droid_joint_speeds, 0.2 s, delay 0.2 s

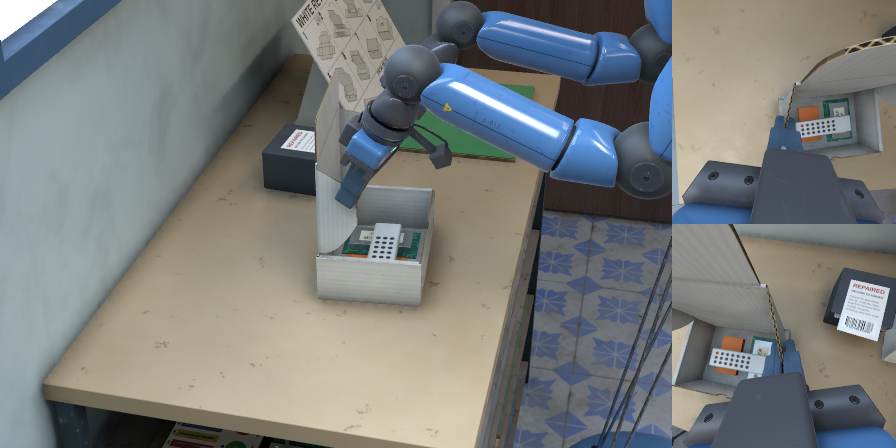R joints -6 1 106 4 -70 -7, 568 -147 163, 60 13 -79, 22 -97 1, 6. L joints -12 15 98 4 -87 -9, 592 89 187, 40 -15 -90, -37 -93 0, 2. Torso joints 800. Base. Camera 492 1469 976, 7 -85 -52, -100 -7 -2

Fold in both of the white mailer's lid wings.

[-0.32, -0.35, 0.01, -0.72, 0.68, 0.87, 0.99, -0.22, -0.50, 0.36, -0.38, 0.64, 0.54, 1.00, 0.000, 0.000, 0.000, 0.00]
